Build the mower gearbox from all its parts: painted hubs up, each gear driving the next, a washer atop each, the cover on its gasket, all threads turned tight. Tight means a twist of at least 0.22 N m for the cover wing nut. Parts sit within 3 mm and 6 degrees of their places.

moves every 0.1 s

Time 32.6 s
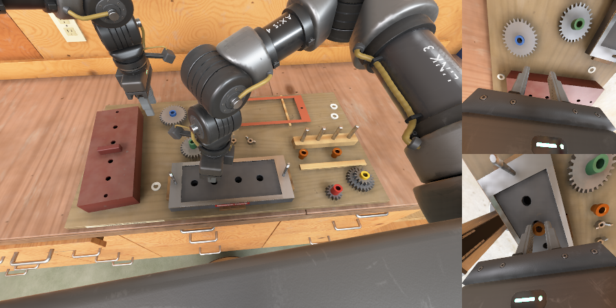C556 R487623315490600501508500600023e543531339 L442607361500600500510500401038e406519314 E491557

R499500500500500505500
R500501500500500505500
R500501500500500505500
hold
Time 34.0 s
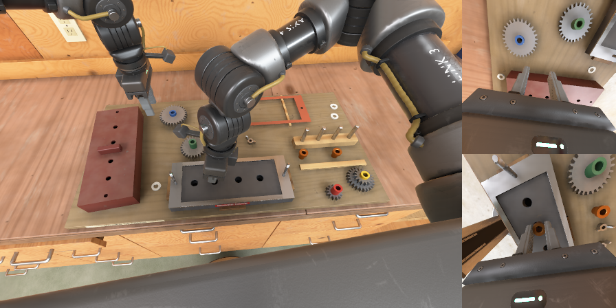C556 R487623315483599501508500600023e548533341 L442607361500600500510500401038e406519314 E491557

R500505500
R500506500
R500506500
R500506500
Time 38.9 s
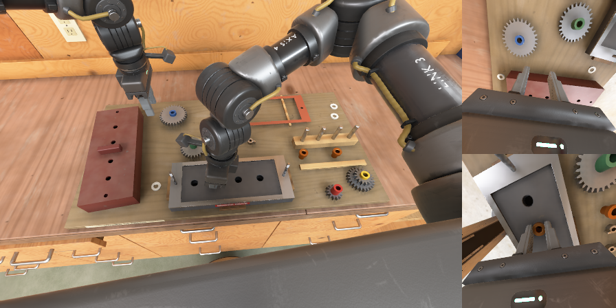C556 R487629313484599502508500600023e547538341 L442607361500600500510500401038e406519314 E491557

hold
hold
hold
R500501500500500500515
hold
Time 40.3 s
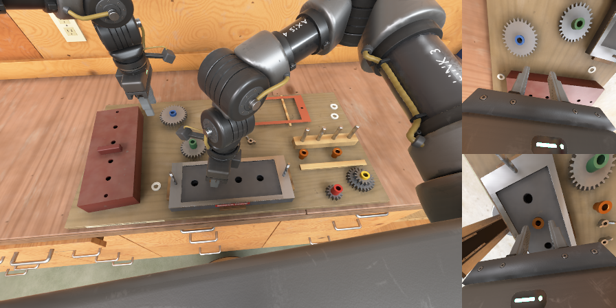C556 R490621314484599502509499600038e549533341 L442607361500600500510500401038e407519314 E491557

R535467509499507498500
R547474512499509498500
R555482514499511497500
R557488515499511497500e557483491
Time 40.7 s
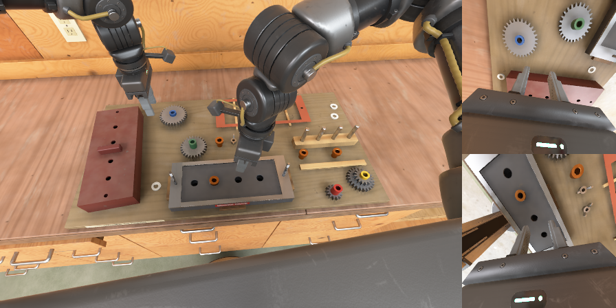C556 R508611319487599503522500597038e567524339 L442607361500600500510500401038e406519314 E491557

R557494515499511497500
R557496516499511497500
R558498515499511496500
R559499516499512496500e556492478
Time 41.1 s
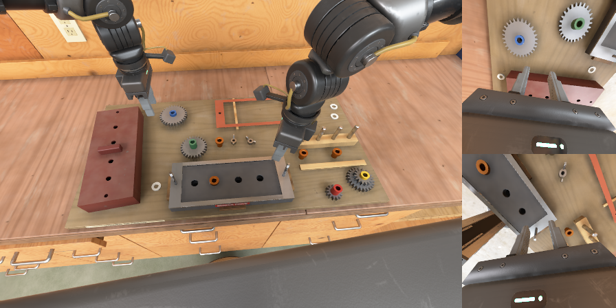C556 R532609325492600503537500593038e591522334 L442607361500600500510500401038e406520314 E491557

R559501515499512497500e553489473
R558501515499512497500e552494471
R558502515499511497500e550504471
R557505515498511497500e544504471
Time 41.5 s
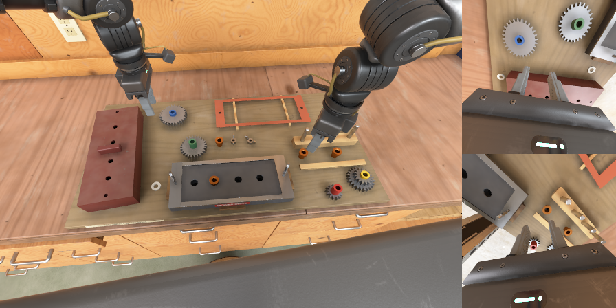C556 R555609331496600502552500586038e612521323 L442607361500600500510500401038e406519314 E491557

R558510515498511497500e539503471
R555516515499511497500e533509475
R546525512499509497500e526517483
R536532509499507498500
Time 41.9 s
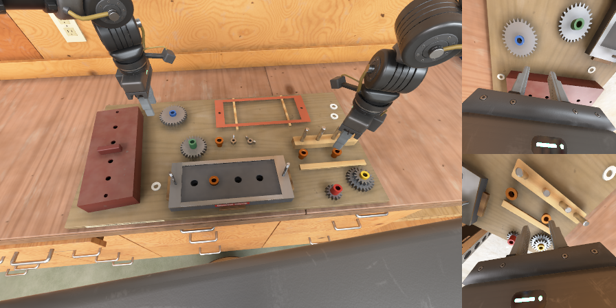C556 R576617336499600500563501578038e627526313 L442607361500600500510500401038e406520314 E491557

R520528505
R507520503500502499500
R500511501
R499506500
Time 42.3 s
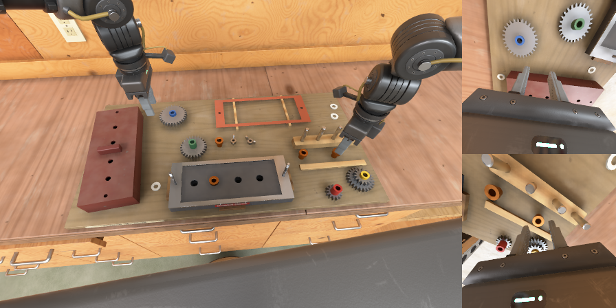C556 R579624337500600500565500576038e629531313 L442607361500600500510500401038e406520314 E491557

hold
hold
hold
hold
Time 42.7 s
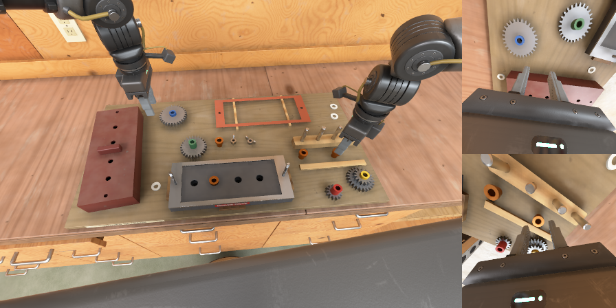C556 R579624337500600500565500576038e629531313 L442607361500600500510500401038e406519314 E491557

hold
R499508500
R498515500
R499519500
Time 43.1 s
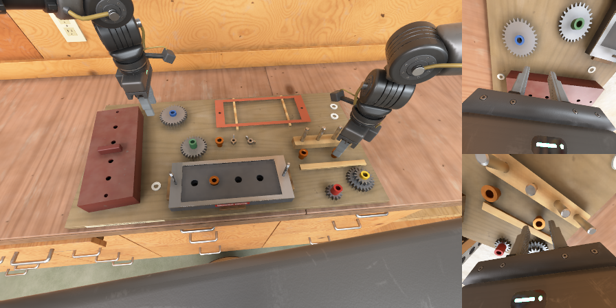C556 R579627338500600500565500576038e628533314 L442607361500600500510500401038e406520314 E491557

R500517501
R500511500
hold
hold
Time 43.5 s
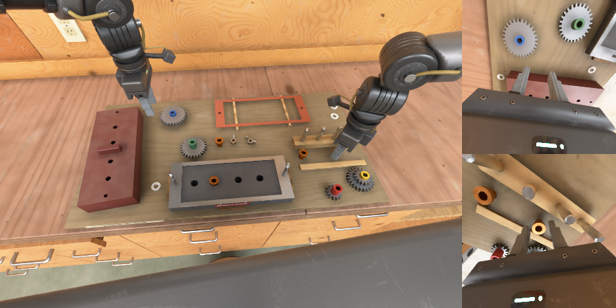C556 R579631337500600500565500576038e628536315 L442607361500600500510500401038e406519314 E491557

R500501500500500500462
R500501500
hold
hold
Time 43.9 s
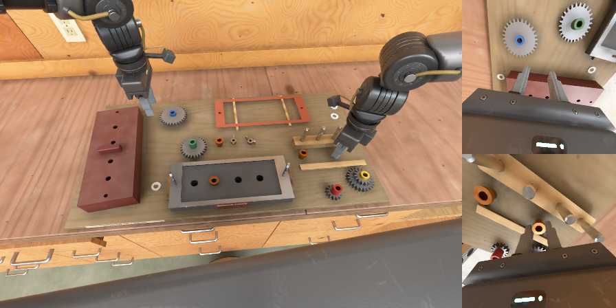C556 R579631337500600500565500576025e628536315 L442607361500600500510500401038e406520314 E491557

hold
hold
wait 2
R500495500
R499487500
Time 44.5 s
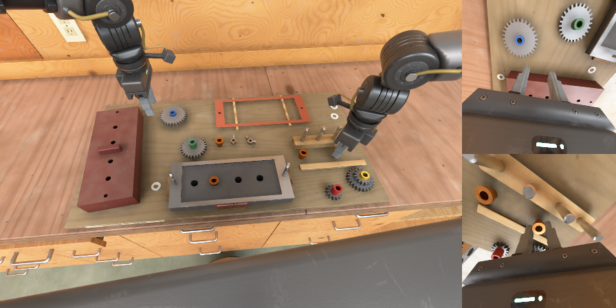C556 R579630337500600500565500576025e628535315 L442607361500600500510500401038e406519314 E491557

R496474498
R491463496
R482457493
R472458489
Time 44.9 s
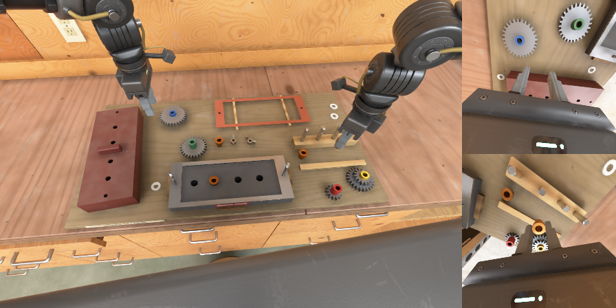C556 R574615336500600500565500576025e627528314 L442607361500600500510500401038e406520314 E491557

R462465486
R456473484e466464514
R452481482e457462516
R450486481e454466516
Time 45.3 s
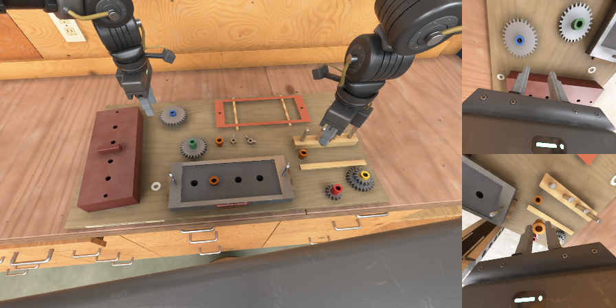C556 R556604329501600500565499576025e614515319 L442607361500600500510500401038e406520314 E491557

R448492480
R447497480
R447503480
R449509481e442494518
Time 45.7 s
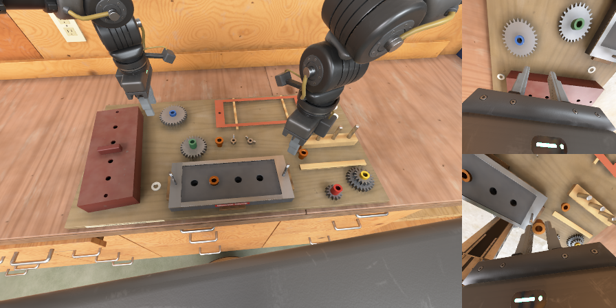C556 R535603321501600500565500576025e592508328 L442607361500600500510500401038e406519314 E491557

R453520482e442505519
R459530485e447519520
R470538489e458531520
R482539494
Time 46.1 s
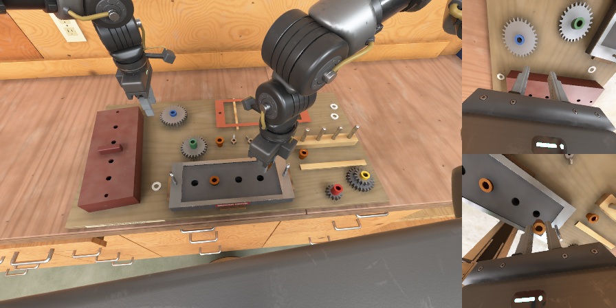C556 R520615316501600500565500576025e571515336 L442607361500600500510500401038e407520314 E491557

R493532497
R499520499
R501510500
R500505500
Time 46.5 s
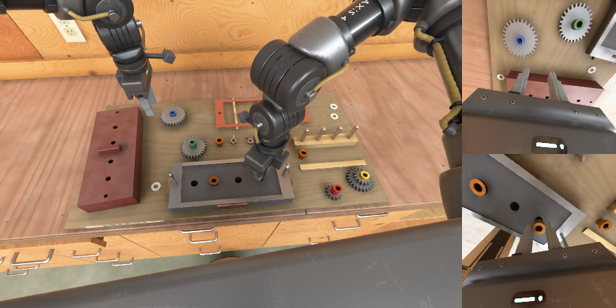C556 R519622316500600500565500576025e566523339 L442607361500600500510500401038e406520314 E491557

R500503500
hold
hold
hold
R500501499
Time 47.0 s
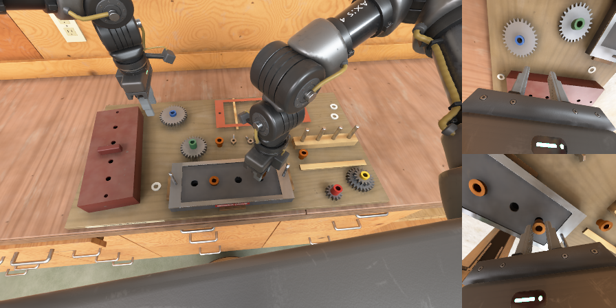C556 R519623316500600500565500576025e566524339 L442607361500600500510500401038e406520314 E491557

hold
hold
hold
R500502500
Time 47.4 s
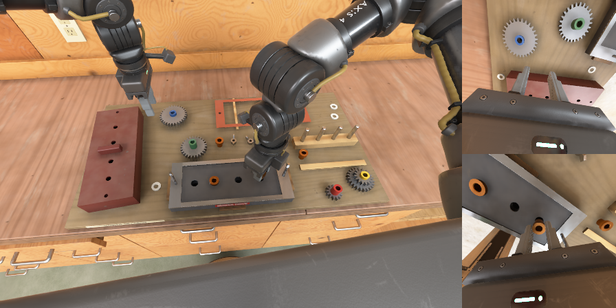C556 R519623316500600500565500576025e566524340 L442607361500600500510500401038e406520314 E491557

R500504500
R500506499
R500506500
R500506500
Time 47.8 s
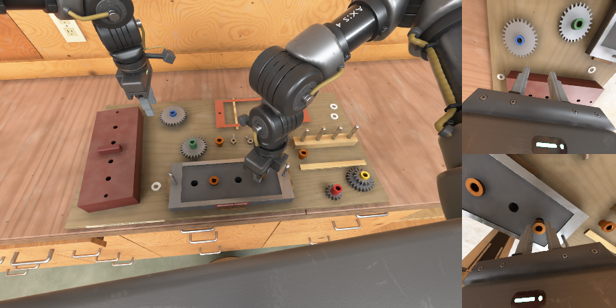C556 R519625316500600500565500576025e566526340 L442607361500600500510500401038e406520314 E491557

R500506500
R500506500
R500506499
R500506499
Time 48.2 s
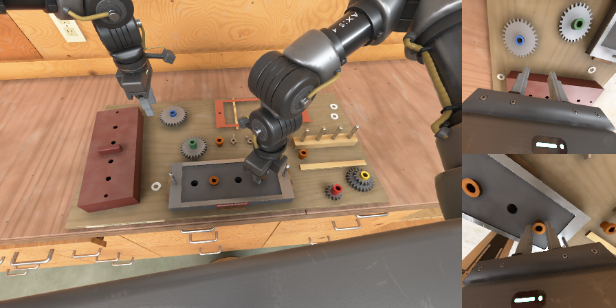C556 R519627316500600500565500576025e565528340 L442607361500600500510500401038e406520314 E491557

R500506499
R500506499
R500506499
R500507499
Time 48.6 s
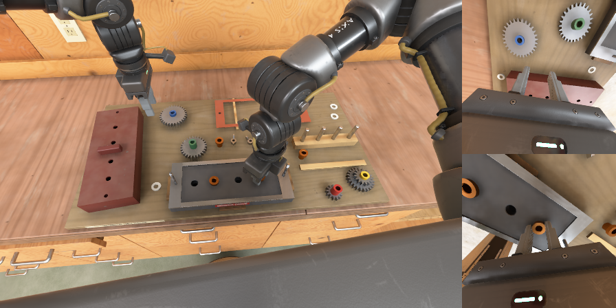C556 R519629316500600500565500576025e565529341 L442607361500600500510500401038e406520314 E491557

R500507499
R500505499
R500501500
hold
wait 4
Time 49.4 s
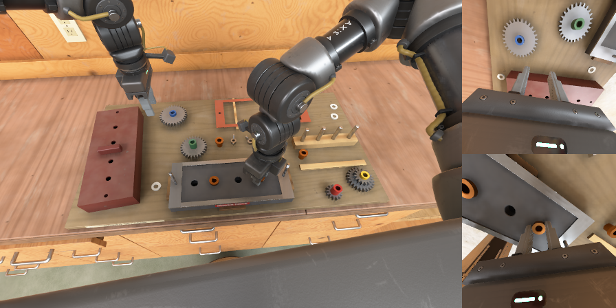C556 R519629316500600500565500576025e565531341 L442607361500600500510500401038e406520314 E491557

R500501499500500500513
hold
hold
hold
R500500500
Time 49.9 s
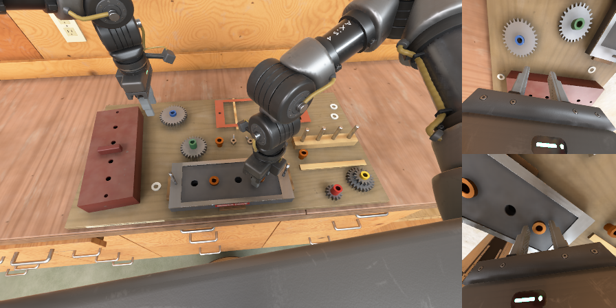C556 R519629315500600500565500576038e565531341 L442607361500600500510500401038e406520314 E491557

R500494500
R501486501
R505473503500501500500
R511463506500503500500
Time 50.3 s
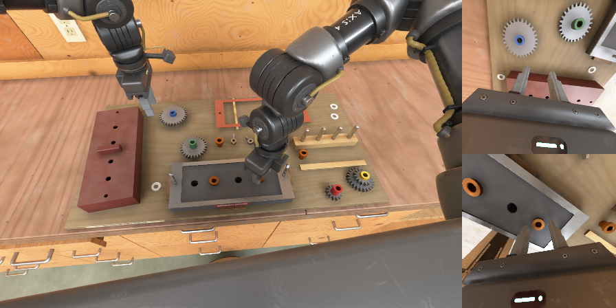C556 R520624316500600500565500576038e567525340 L442607361500600500510500401038e406520314 E491557

R523461513500505500500
R535468521500508500500
R544480527500510500500e560483480
R548491530500511500500
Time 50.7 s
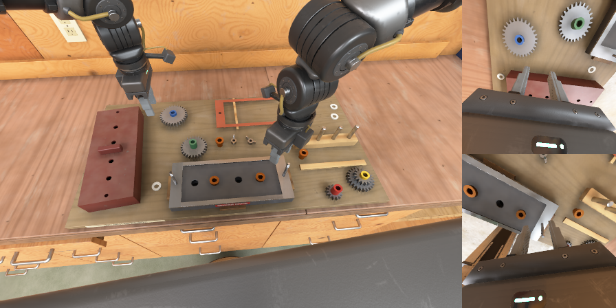C556 R532610324500600500573500569038e586515333 L442607361500600500510500401038e406520314 E491557

R549503530500511500500
R546513528500510500500
R536527522500508499500
R524535516500506499500
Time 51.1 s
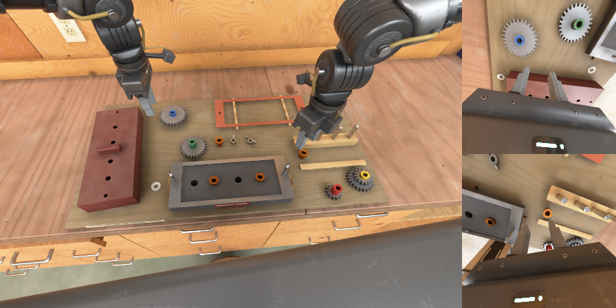C556 R550614334499600500581501558038e605521328 L442607361500600500510500401038e406519314 E491557

R513532508e506518503
R504521503501501500500
R500511500
R500506500
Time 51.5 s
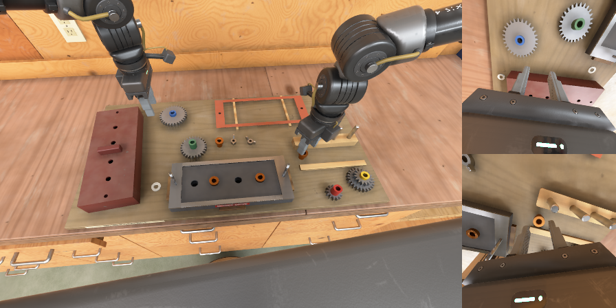C556 R553624336500600500583500556038e607528329 L442608361500600500510500401038e406520314 E491557

R500503500
hold
hold
hold
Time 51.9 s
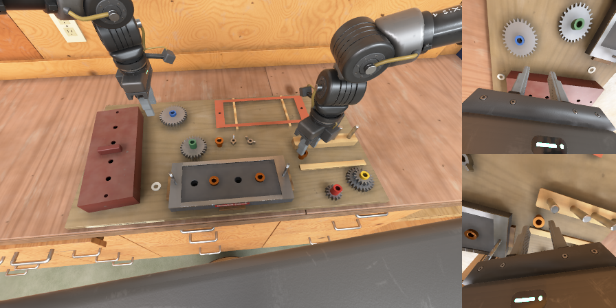C556 R553624337500600500583500556038e607528329 L442607361500600500510500401038e406520314 E491557

hold
R499507500
R499514500
R500519501
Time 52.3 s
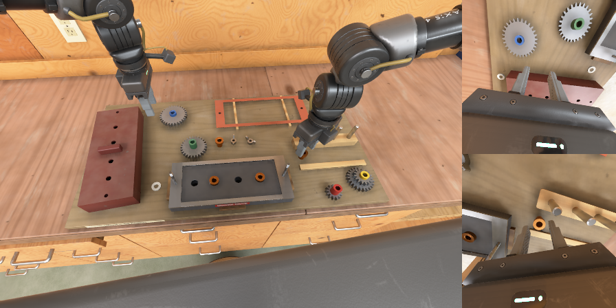C556 R553628337500600500583500556038e606530330 L442607361500600500510500401038e406520314 E491557

R500517501
R500511500
hold
hold
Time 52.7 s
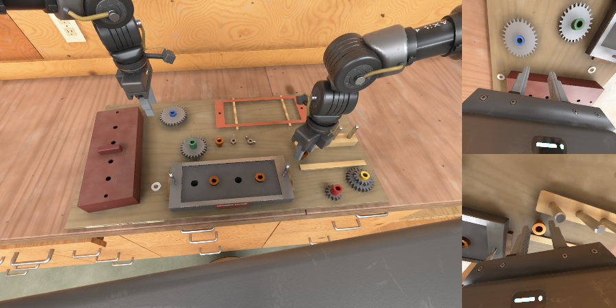C556 R553631337500600500583500556038e606533331 L442607361500600500510500401038e406520314 E491557

R500500500500500500462
hold
hold
hold
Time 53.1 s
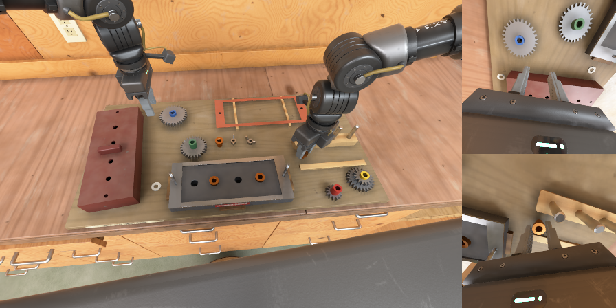C556 R553631337500600500583500556025e606533331 L442607361500600500510500401038e406520314 E491557

hold
hold
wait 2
R499494499
R497486498
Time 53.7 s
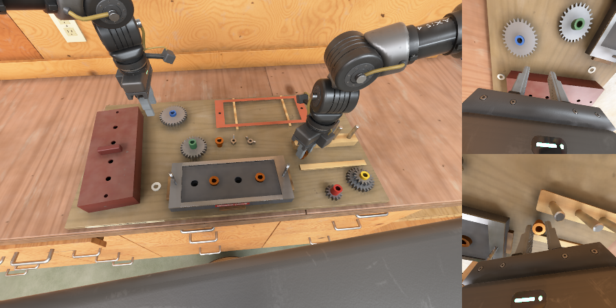C556 R553629337500600500583500556025e606533330 L442607361500600500510500401038e406520314 E491557

R486478493
R473474487
R459477481e460473510
R451484478e449478513
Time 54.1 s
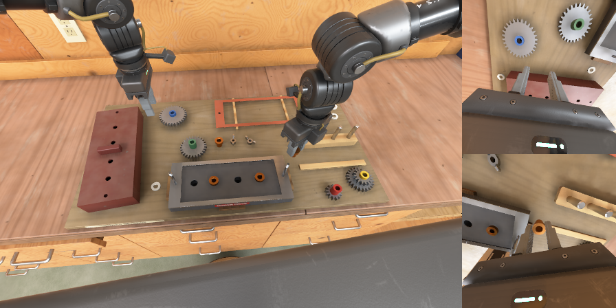C556 R541620331500600500583500556025e598525333 L442607361500600500510500401038e406520314 E491557

R446491476e442484514
R445494475
R447497475
R447499475
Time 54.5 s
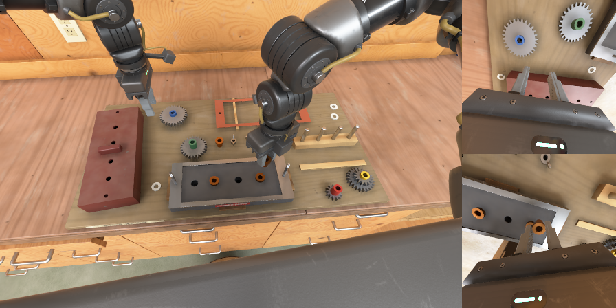C556 R519617321500600500583500556025e573521338 L442607361500600500510500401038e406520314 E491557

R450504477
R456509479
R471512487
R487512494e482504499
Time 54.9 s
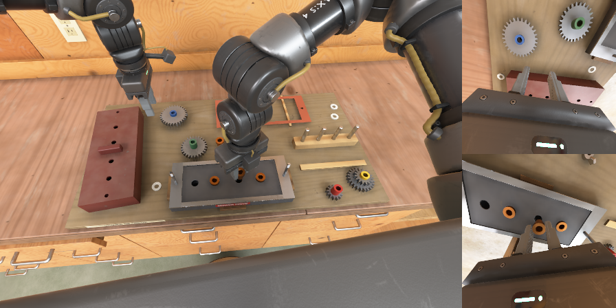C556 R504620315500600500583500556025e553523339 L443607361500600500510500401038e407520314 E491557

R498510499
R501506500
R500503500
hold
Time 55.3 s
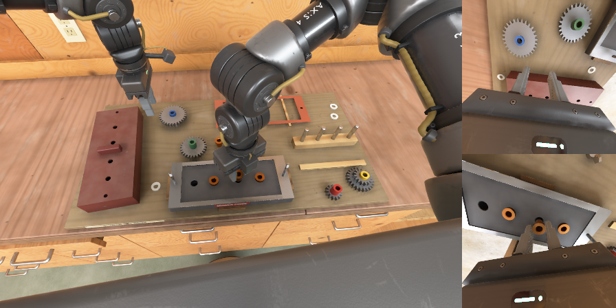C556 R504622314500600500583500556025e551524339 L442607361500600500510500401038e406520314 E491557

hold
hold
hold
hold
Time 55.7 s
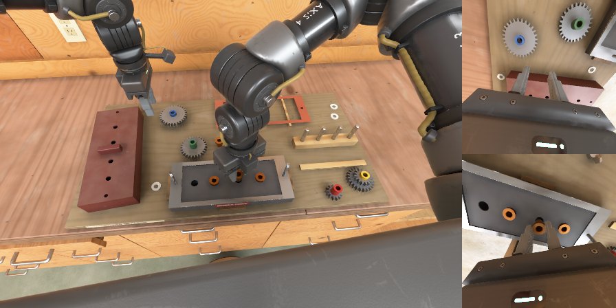C556 R504622314500600500583500556025e551524339 L442607361500600500510500401038e406520314 E491557

hold
hold
R500503500
R500504500
R501504500
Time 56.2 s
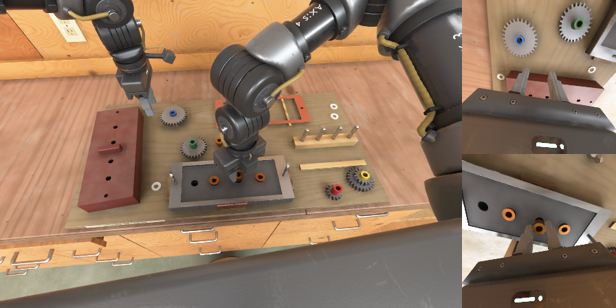C556 R504623315500600500583500556025e551525339 L442607361500600500510500401038e406520314 E491557

R501504500
R500505500
R500506500
R500507500
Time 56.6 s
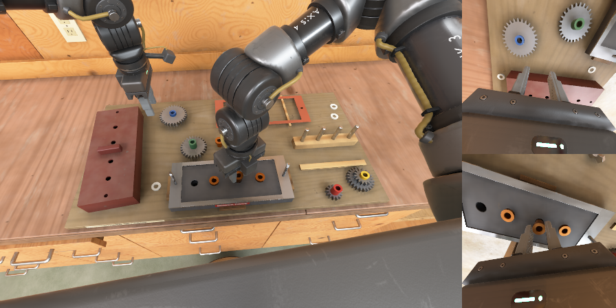C556 R504625315500600500583500556025e551526340 L442607361500600500510500401038e406520314 E491557

R500507500
R500506500
R500506500
R500506500
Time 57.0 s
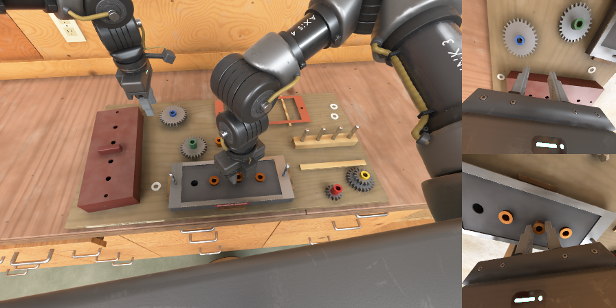C556 R504627315500600500583500556025e550528340 L442607361500600500510500401038e406520314 E491557

R500506500
R500506500
R500506500
R500506500
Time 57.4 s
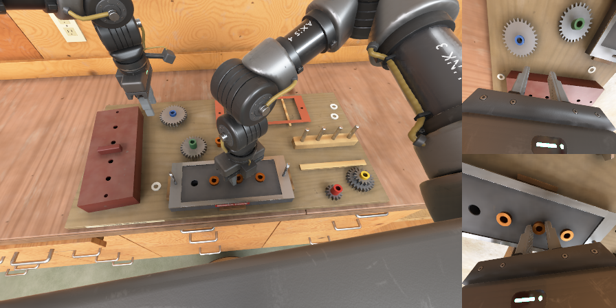C556 R504629315500600500583500556025e550530340 L442607361500600500510500401038e406520314 E491557

R500505500
hold
hold
R500501500
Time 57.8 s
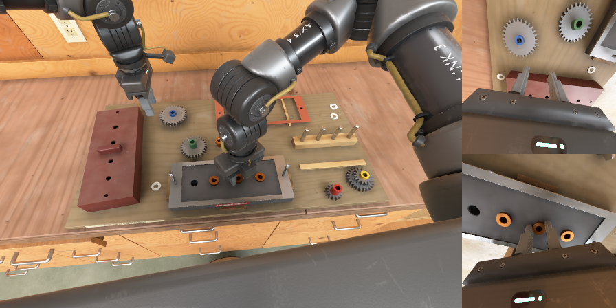C556 R504629315500600500583500556025e550531341 L442607361500600500510500401038e406520314 E491557

hold
hold
hold
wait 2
R500501499500500500513
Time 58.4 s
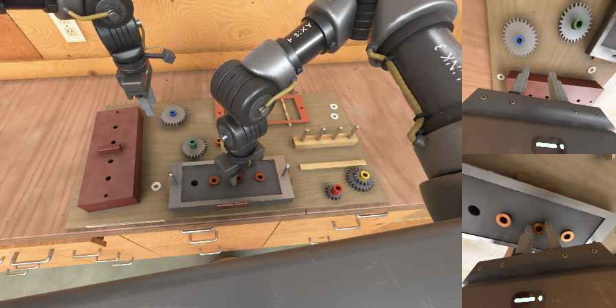C556 R504629315500600500583500556025e550531341 L442607361500600500510500401038e406520314 E491557

hold
hold
hold
R500498500 L503502499
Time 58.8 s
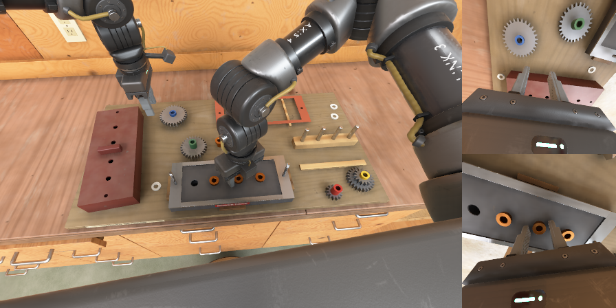C556 R504629315500600500583500556038e550531341 L442607361500600500510500401038e406520314 E491557

R501492500 L508503498
R508487504500500500488 L517506495
R521485510 L527509493
R534486516 L537512490
